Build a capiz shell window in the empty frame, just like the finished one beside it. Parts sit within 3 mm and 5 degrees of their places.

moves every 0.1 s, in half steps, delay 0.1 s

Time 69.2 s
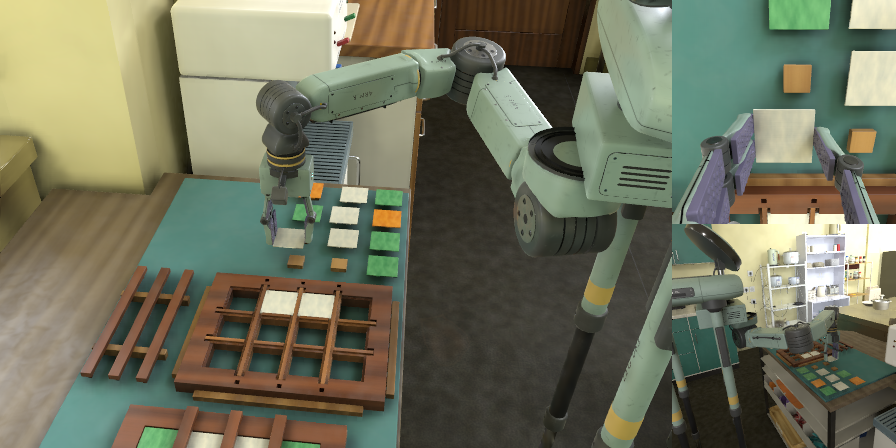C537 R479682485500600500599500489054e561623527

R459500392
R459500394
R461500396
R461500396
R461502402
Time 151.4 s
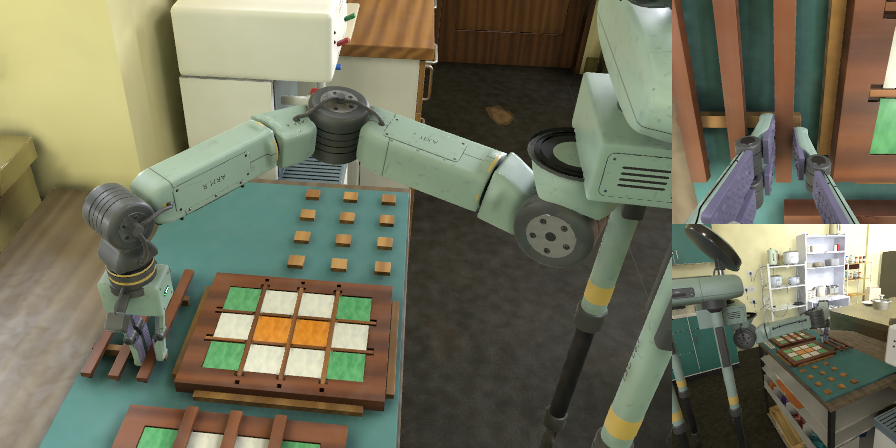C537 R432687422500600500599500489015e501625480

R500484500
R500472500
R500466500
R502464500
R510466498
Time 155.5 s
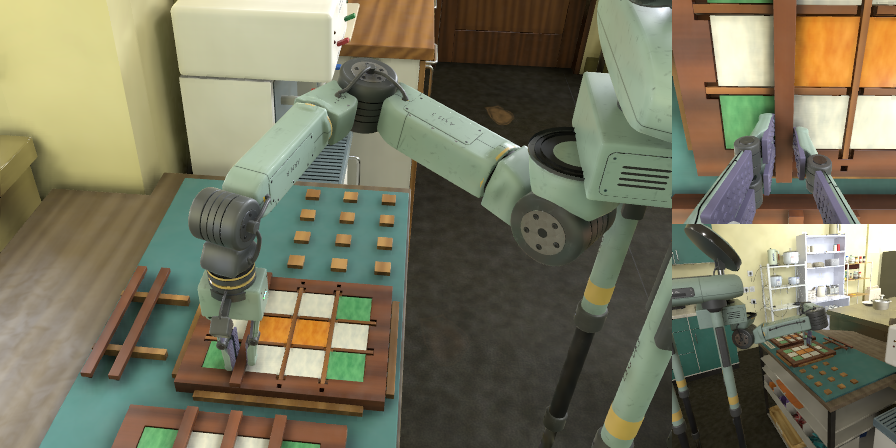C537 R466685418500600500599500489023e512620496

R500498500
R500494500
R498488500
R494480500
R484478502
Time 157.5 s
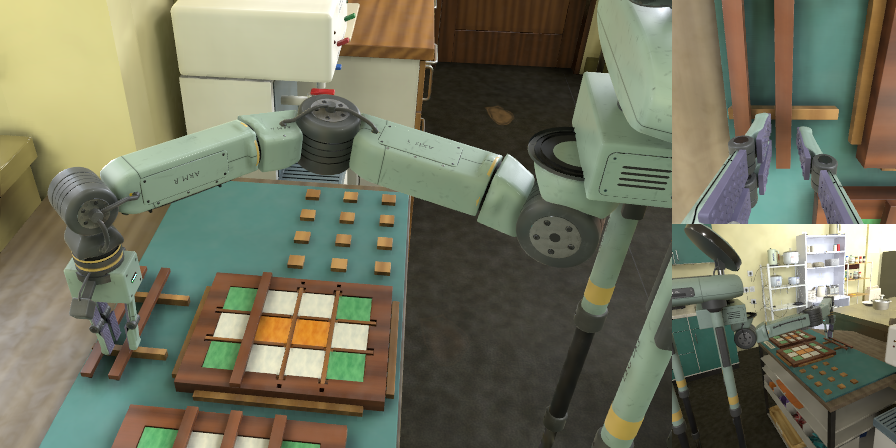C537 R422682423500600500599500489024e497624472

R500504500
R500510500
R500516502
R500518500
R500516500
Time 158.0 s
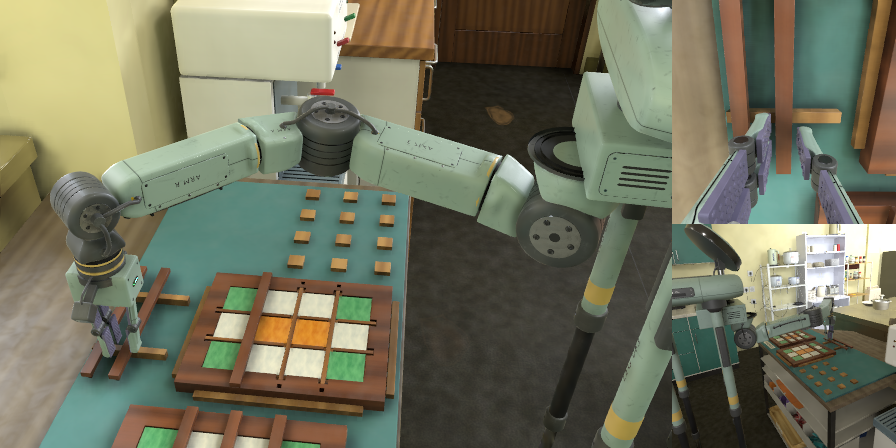C537 R422684423500600500599500489024e497625472

R500514500
R500510500
R500506500
hold
R500502500500500500477
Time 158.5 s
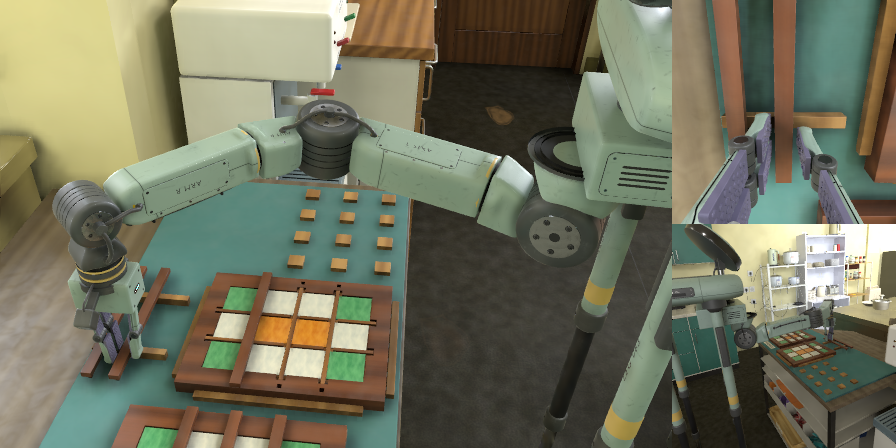C537 R422687423500600500599500489024e497627472

hold
R500500500
hold
hold
hold
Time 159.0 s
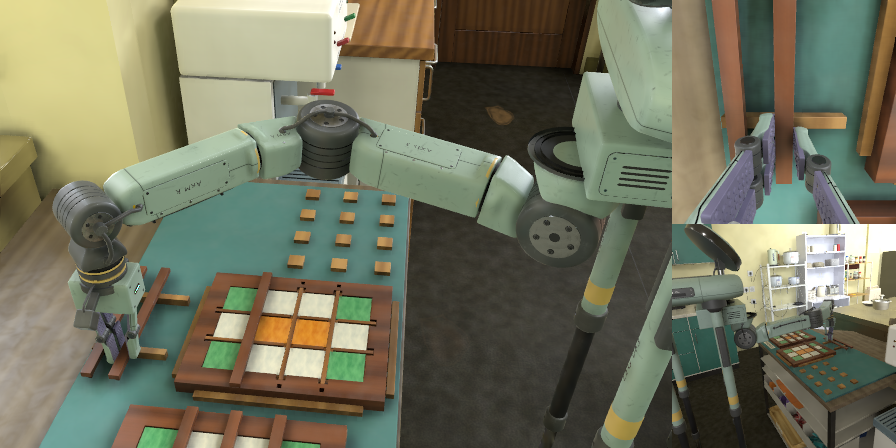C537 R422687423500600500599500489016e497627472

hold
hold
R500492500
R500484500
R500474500
R500468500
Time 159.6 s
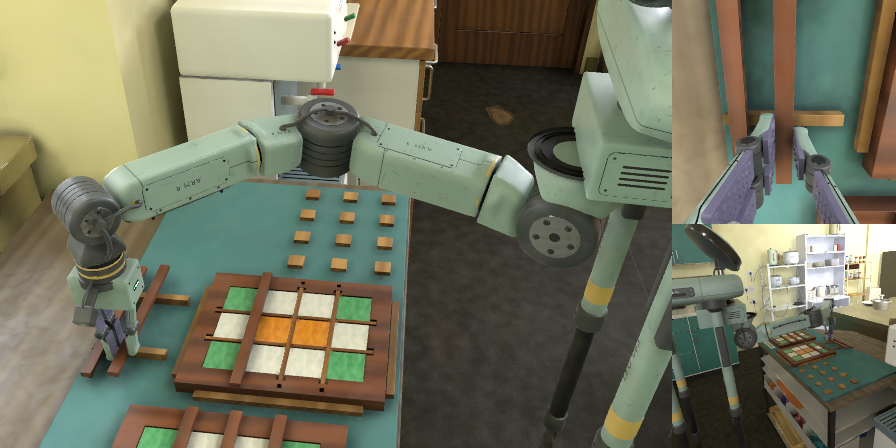C537 R422685423500600500599500489015e497626472

R504464500
R512466498
R532474496
R554484494
R578492493
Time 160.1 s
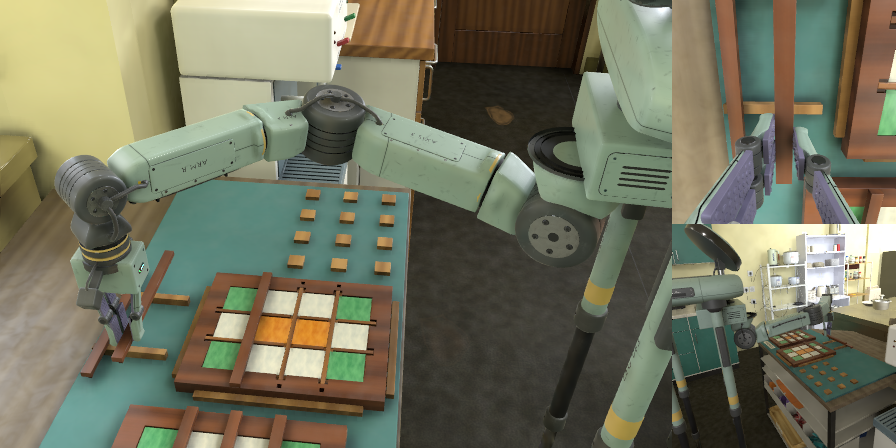C537 R428677422499600501599501489015e500620477

R596496491
R604500489
R608502489
R610502489
R612500489
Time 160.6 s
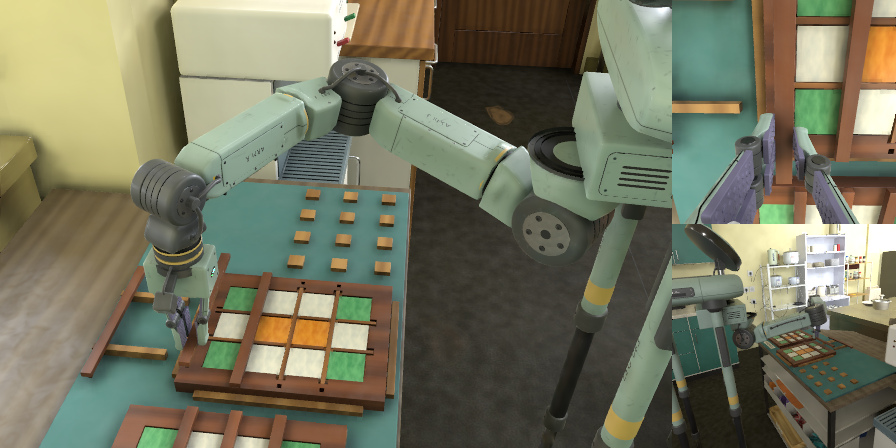C537 R455676419499600501599501489015e510616491

R608502489
R602504487
R586508489
R564512493
R540516496
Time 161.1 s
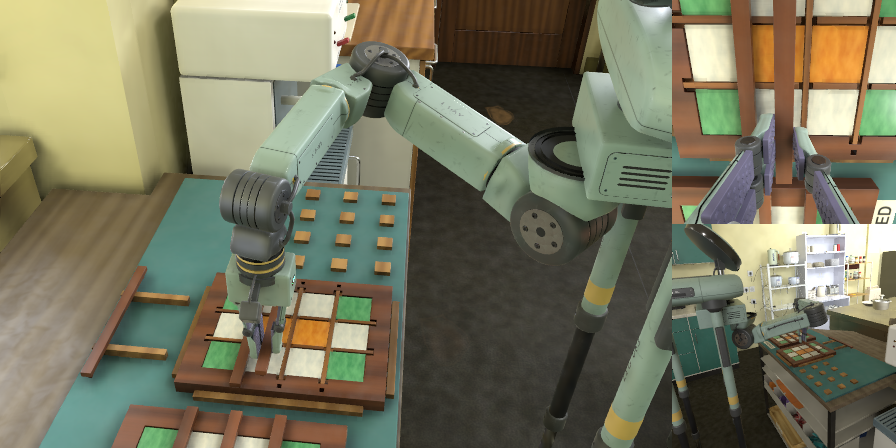C537 R479678417499600501599501489015e516614499

R520516498
R506512498
R500508500
R500504500
R500502500
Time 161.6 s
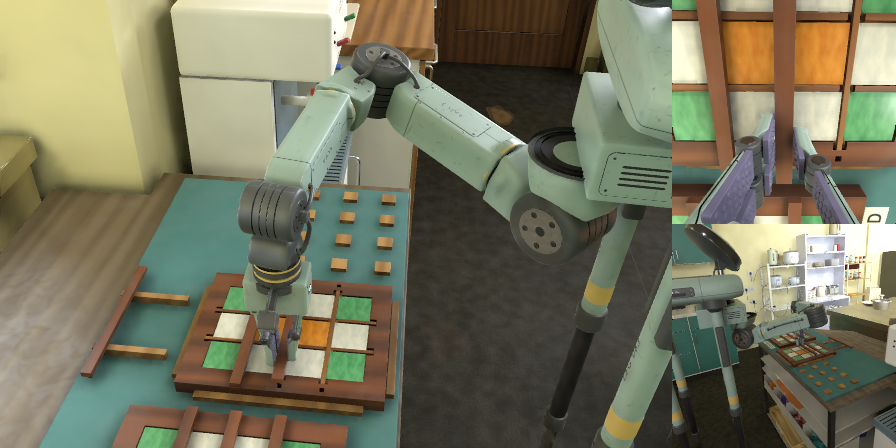C537 R482681416500600500599500489015e517615499

hold
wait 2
R500502500
R500506500
R500508500
R500508500
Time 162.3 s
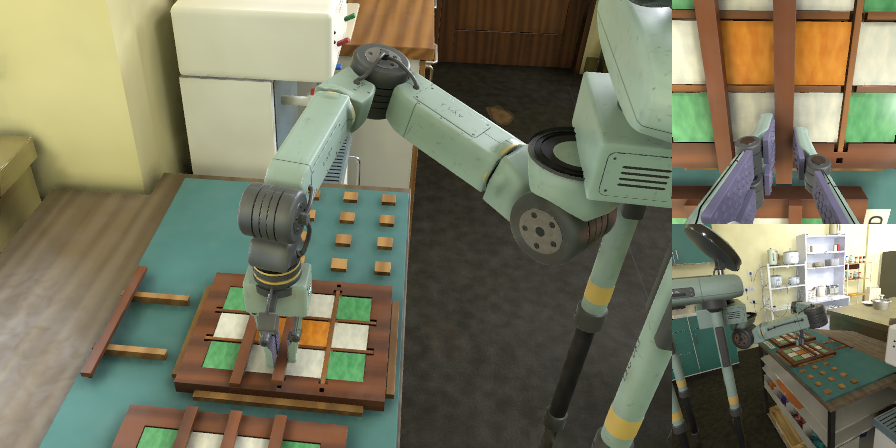C537 R482682416500600500599500489015e517615499

R500508500
R500508500
R500510500
R498510500
R498508500
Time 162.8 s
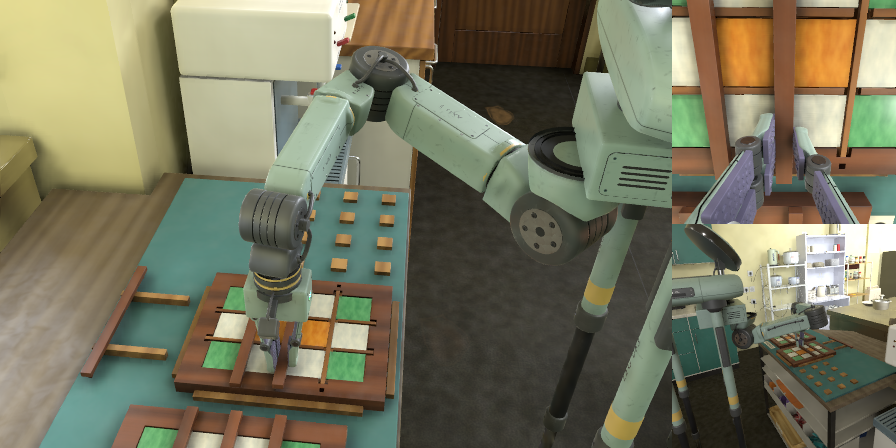C537 R482684416500600501599500489015e516616499

R500508500
R500506500
hold
hold
R500502500500500500510
R500502500500500500508
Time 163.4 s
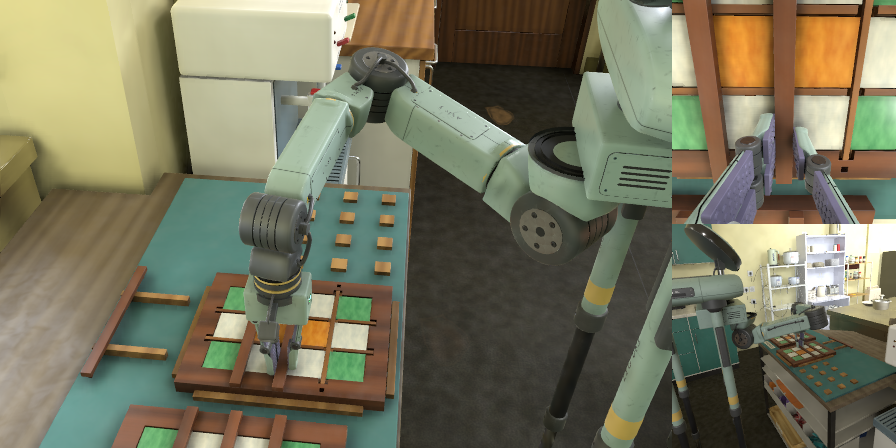C537 R482685416500600500599500489015e516617499

hold
hold
R500498500
R500492500
R498484500
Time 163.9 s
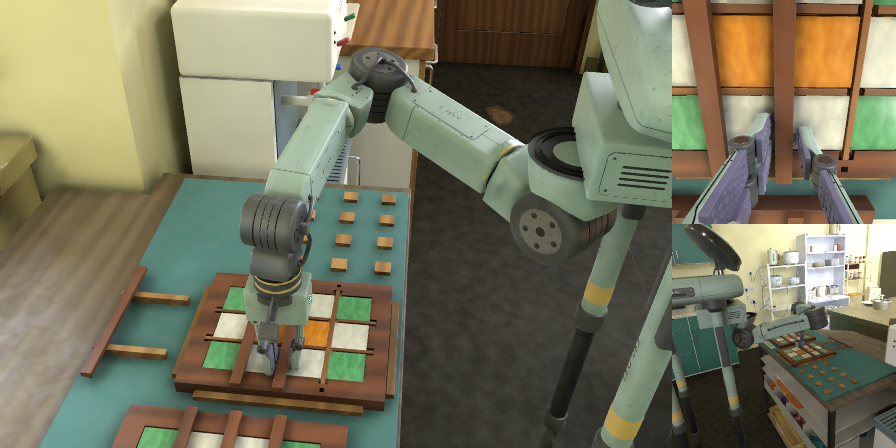C537 R482685416500600500599500489024e516617499

R494476502
R480476502
R460480504
R434488507
R410496511
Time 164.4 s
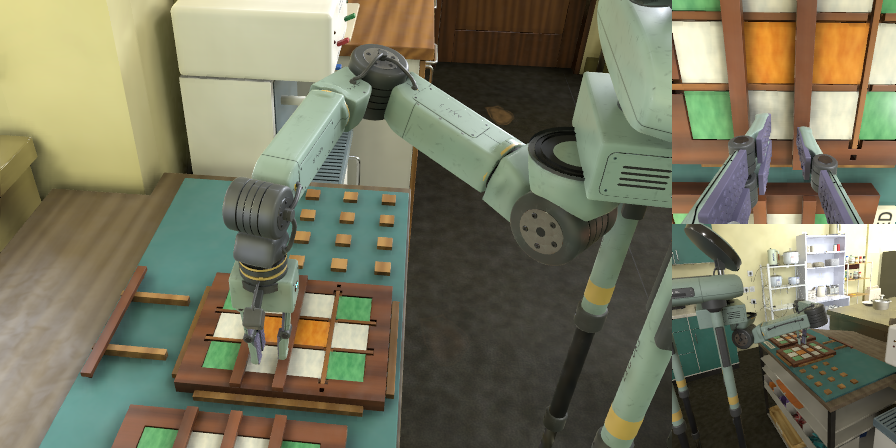C537 R474680417500600500599500489024e515615497

R392500511
R388500511
R384500513
R384500513
R384500513
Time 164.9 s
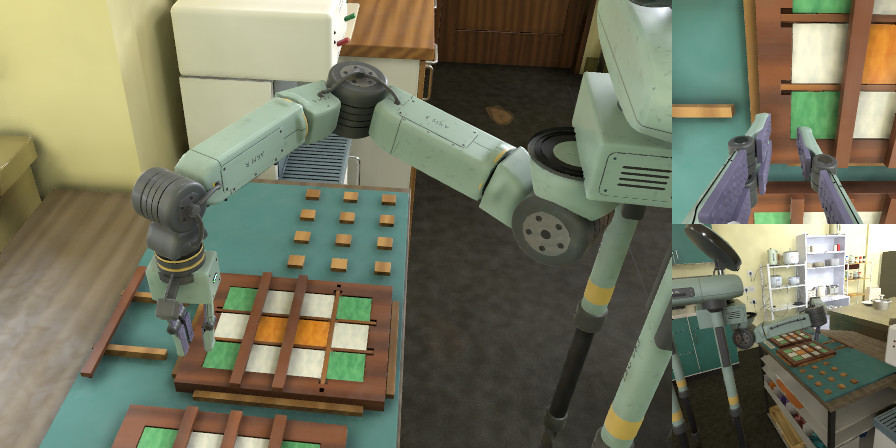C537 R447679420501600500599499489024e508618489

R388502511
R390502511
R392504511
R408506509
R434510507
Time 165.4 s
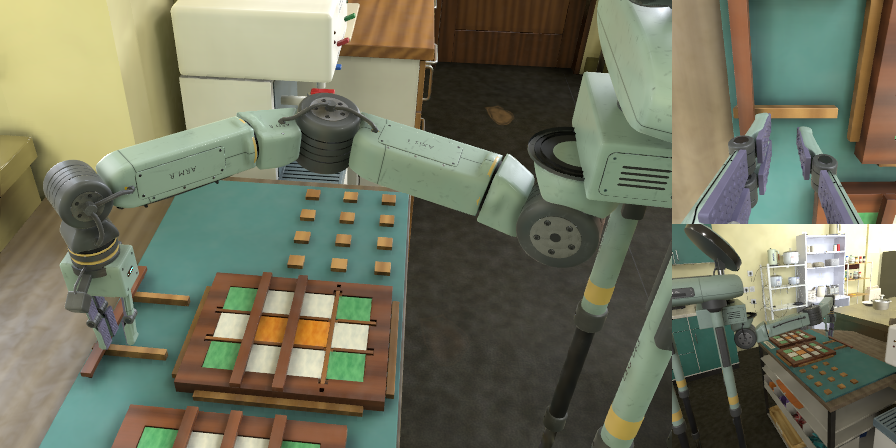C537 R418680423501600500599499489024e497623470

R462510504
R482508502
hold
hold
R498500500
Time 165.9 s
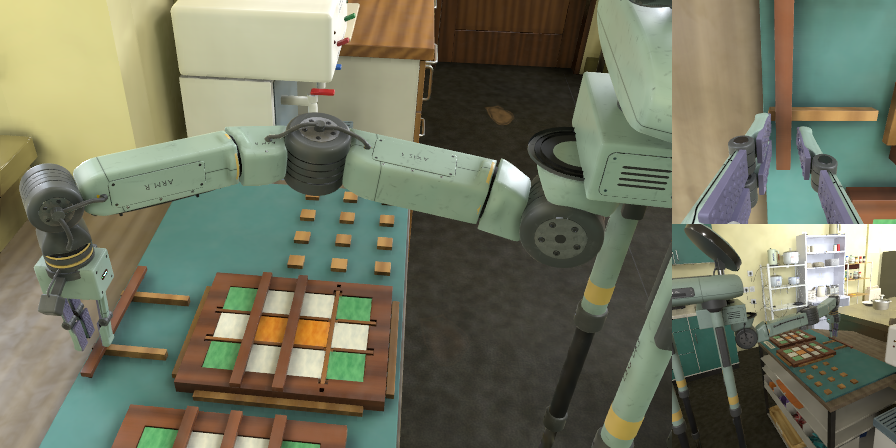C537 R411682424500600500599500489024e494626460

hold
hold
R500504500
R500510500
R500516500
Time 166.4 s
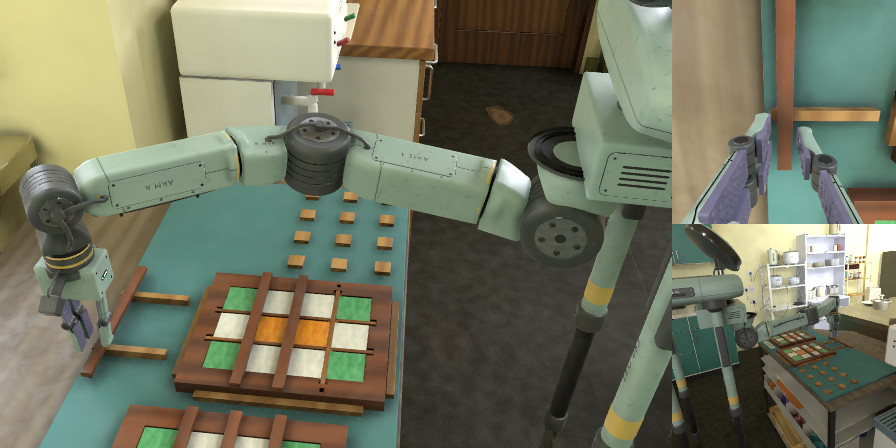C537 R411683424500600500599500489024e494626460

R500518498
R502516500
R502514500
R500510500
R500506500
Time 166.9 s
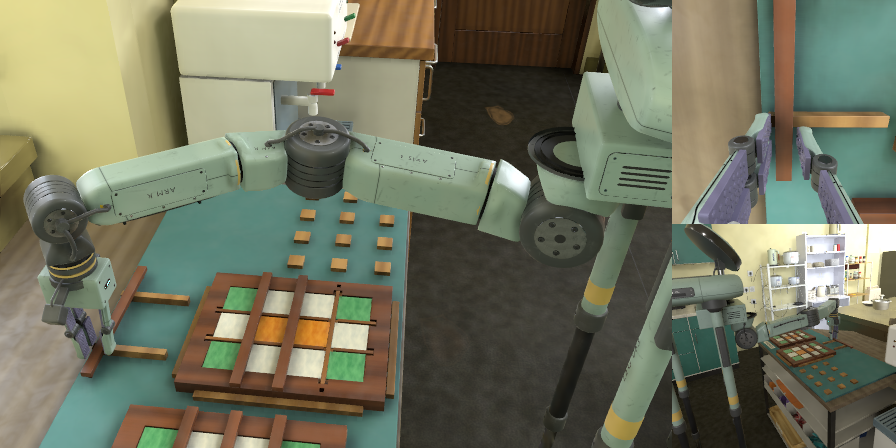C537 R411687424500600500599500489024e494628461

R500502500
R500502500500500500477
hold
hold
hold
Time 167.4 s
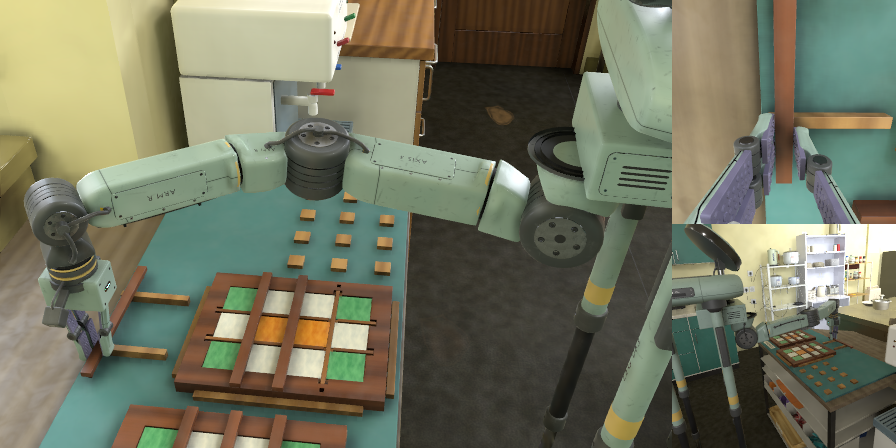C537 R411687424500600500599500489016e493628461

hold
hold
hold
hold
R500492500
R500484500
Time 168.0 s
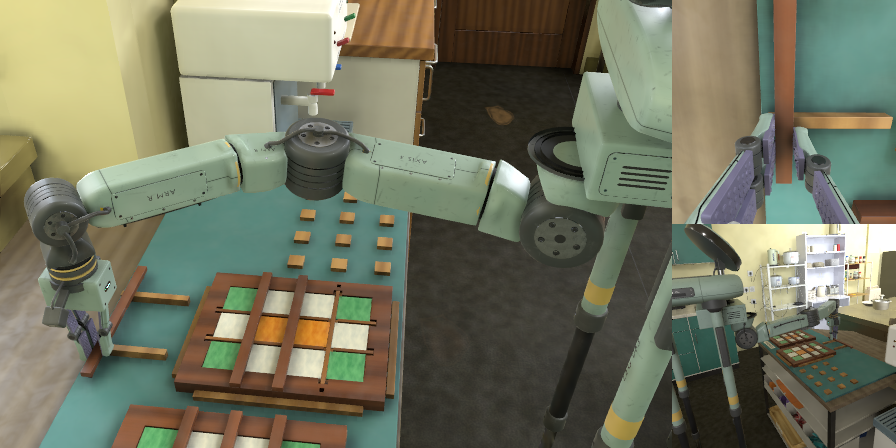C537 R411687424500600500599500489015e493628461

R500472500
R500466500
R504462500
R512464498
R534474498
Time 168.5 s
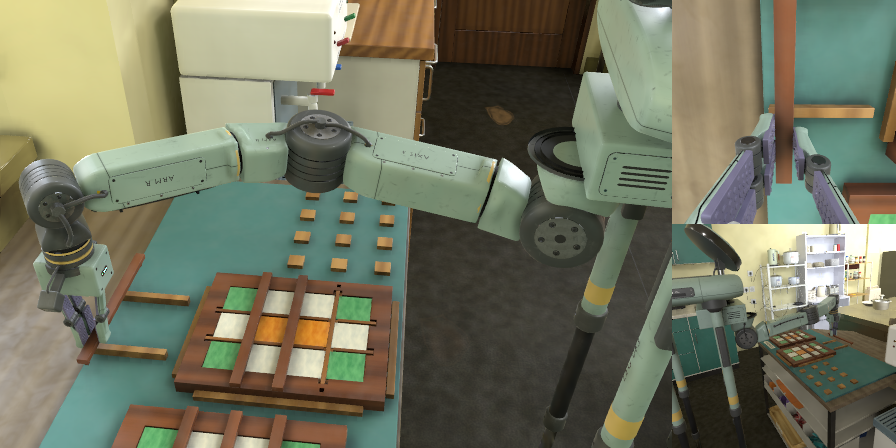C537 R412678424500600500599500489015e494624461

R558486495
R584494493
R600498489
R608500489
R612502489
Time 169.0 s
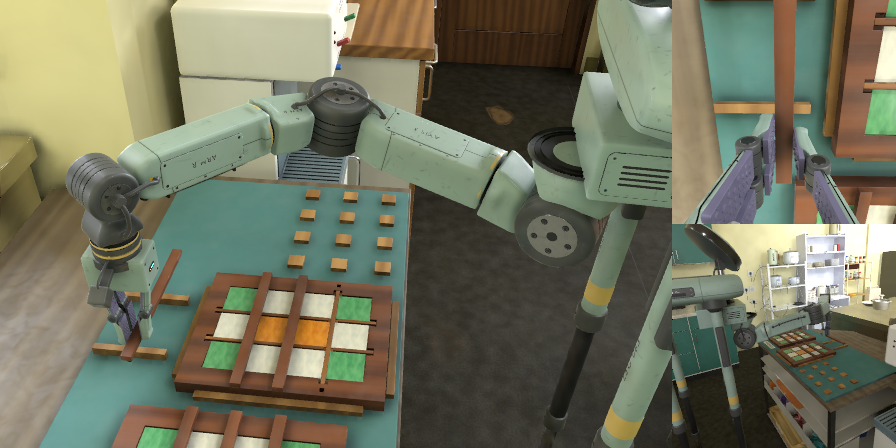C537 R434676422499600501599501489015e502619481

R614502487
R614500487
R612500487
R612500487e534494542
R614500487
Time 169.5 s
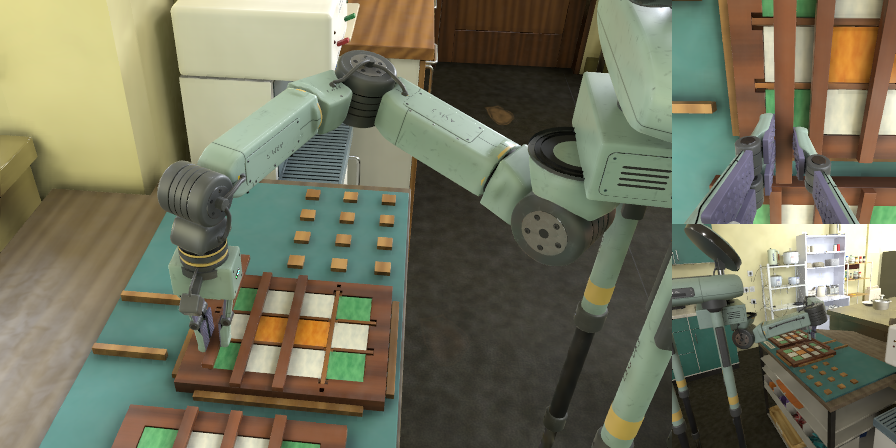C537 R461676419499600501599501489015e511615492

R612500487
R610500487
R606504489
R590508489
R570512491
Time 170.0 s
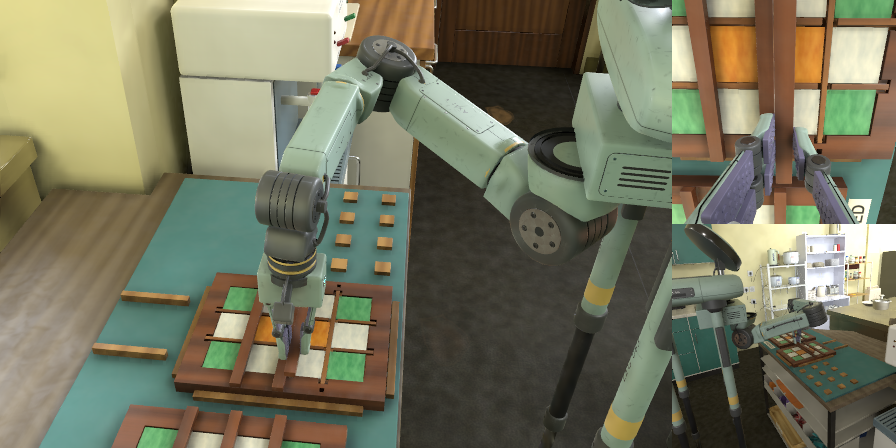C537 R489677416499600501599501489015e519612500

R540516494
R520516498
R506514498
R502510498
hold
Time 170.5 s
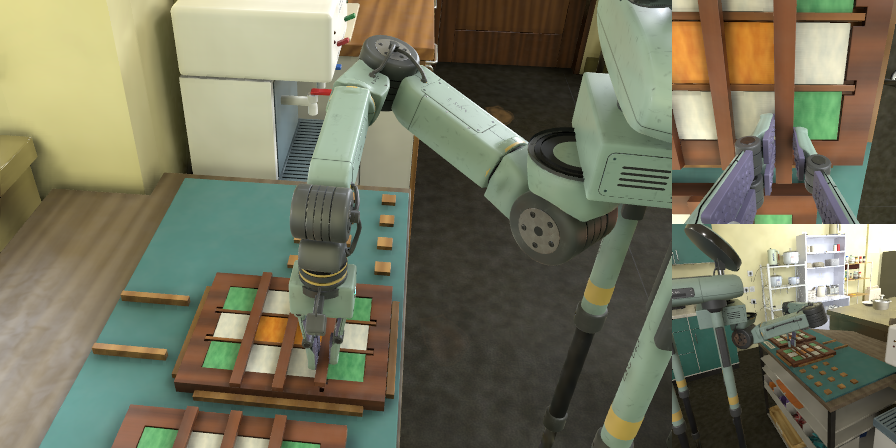C537 R497681415500600500599500489015e520613502

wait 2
R500502502
R500506502
R500508500
R500506500
R500506500
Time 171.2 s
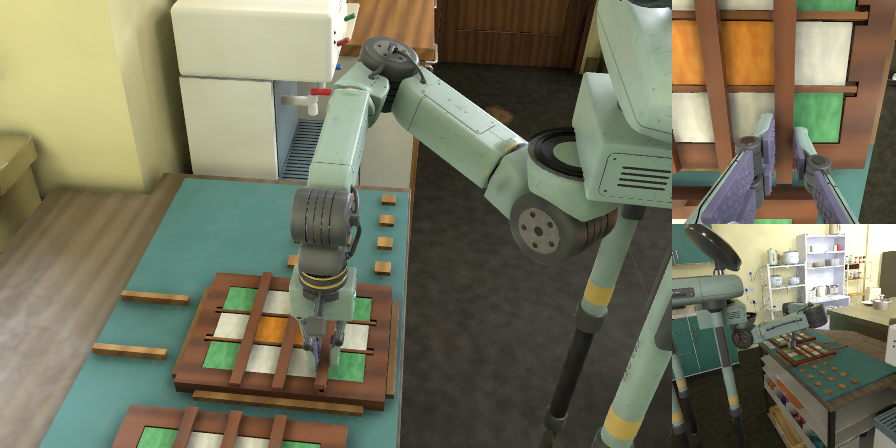C537 R497682415500600500599500489015e520614502

R500508500
R500510500
R500510500
R500510500
R500510500
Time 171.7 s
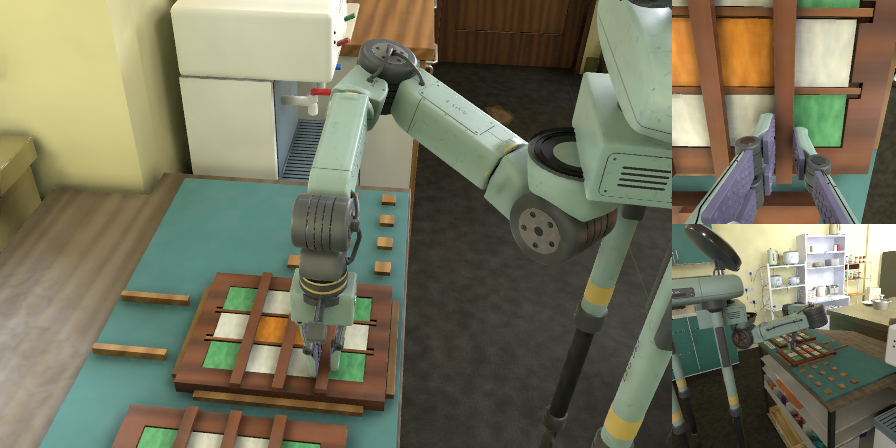C537 R497684415500600500599500489015e519615502

R500508500
hold
hold
R500500500
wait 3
R500500500500500500510
R500500500500500500508
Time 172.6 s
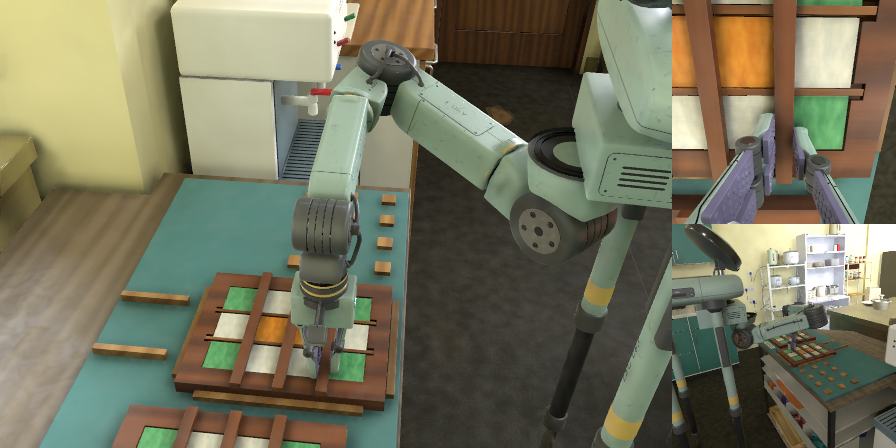C537 R497685415500600500599500489015e519615502

hold
hold
R500498500
R500490500
R498476500500500500540
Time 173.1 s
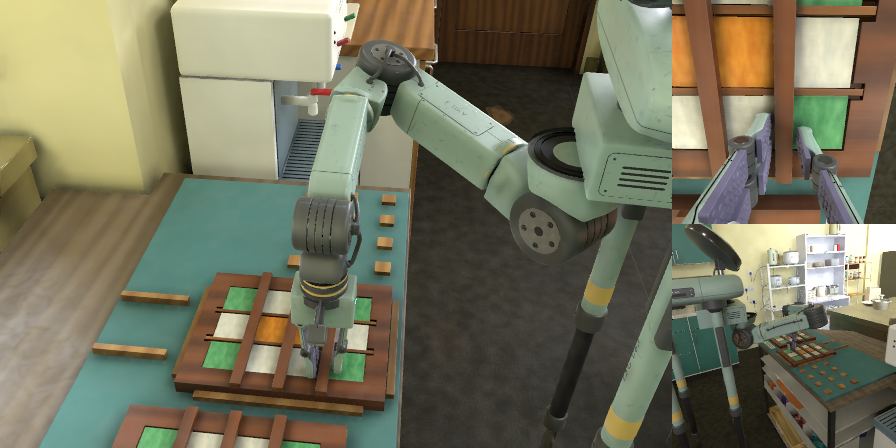C537 R497685415500600500599500489024e519614502

R494460496500500500540
R486448488500500500540
R474438476500500500540
R458430464500500500540
R444424452500500500540
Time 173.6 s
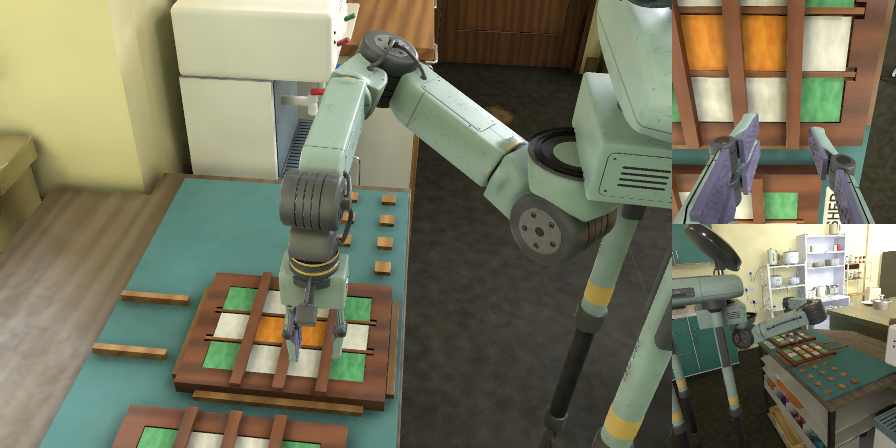C537 R493672411500600500599500489050e519610499

R444426450500500500540
R450428454500500500540
R464436466500500502540e474496460
R480446482500500502539e478512476
R490458492e488508488
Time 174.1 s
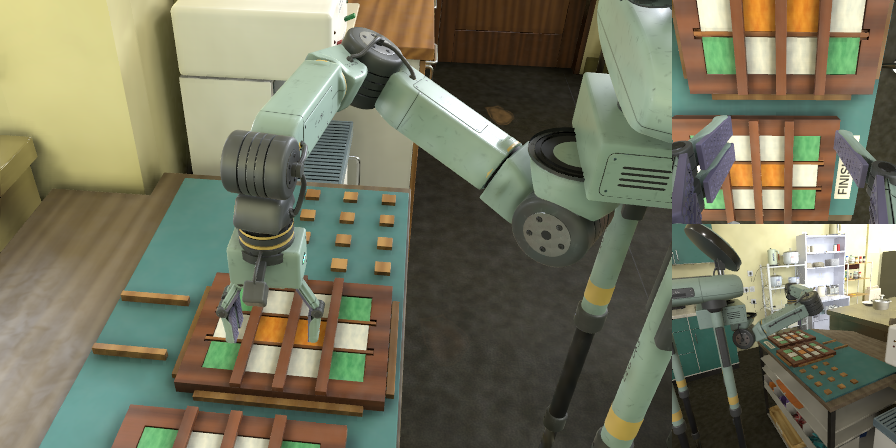C537 R481652400500600500599500489099e510605484

R496474498e498498496
R500488500e502494498
hold
hold
hold
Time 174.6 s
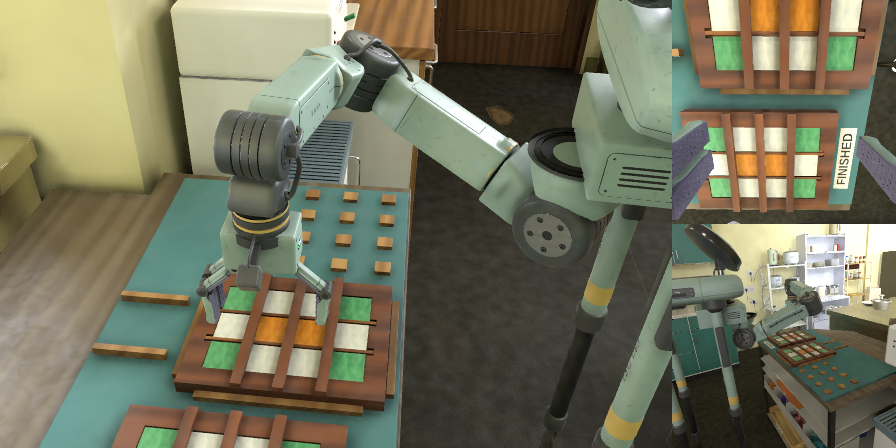C537 R480648400500600500599500489120e509604483

hold
hold
hold
hold
hold
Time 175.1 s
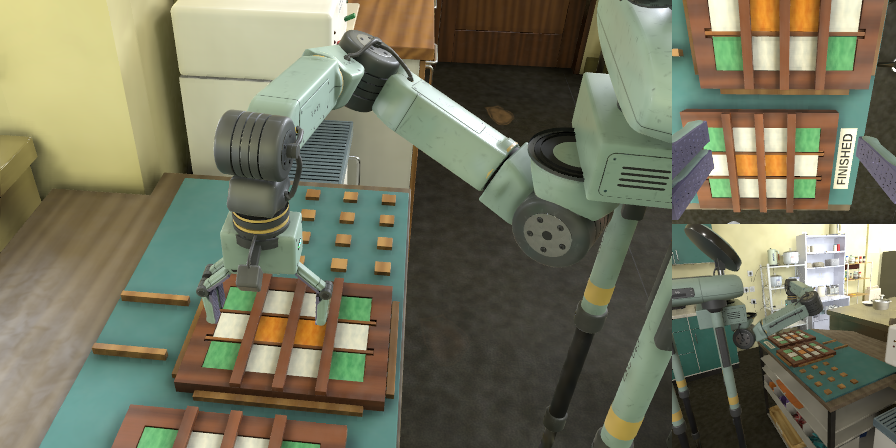C537 R480648400500600500599500489120e509604483

hold
hold
hold
hold
hold
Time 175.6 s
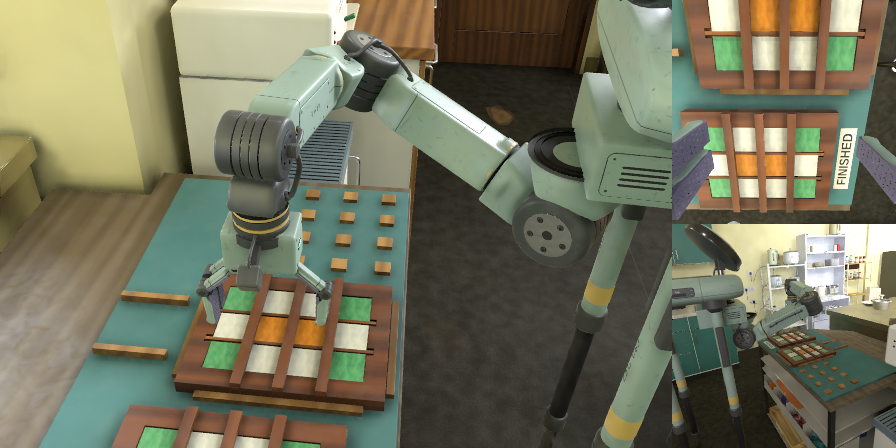C537 R480648400500600500599500489120e509604483

done
